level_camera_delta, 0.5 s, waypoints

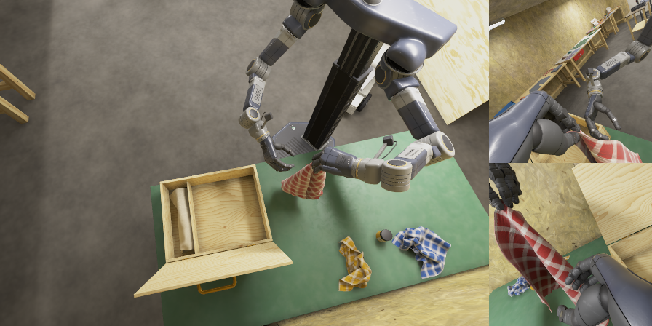R 183 964 418, 89 42 -18, -20 0 -98, 34, tips 15 23 124, 21 72 125, 4 72 125, -13 72 122, -27 74 109. L 243 787 337, -23 95 23, 85 31 -42, 0, tips 14 -40 125, 21 -50 126, 4 -47 125, -12 -47 121, -28 -49 110. Base. Camera 2060, 0 92 39, 100 0 0

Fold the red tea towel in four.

R499501500500500500501t500501500i500500500m500500500r500499500l500499500 L500500500t504476490i498514494m501506497r500500500l500500500 B500500500
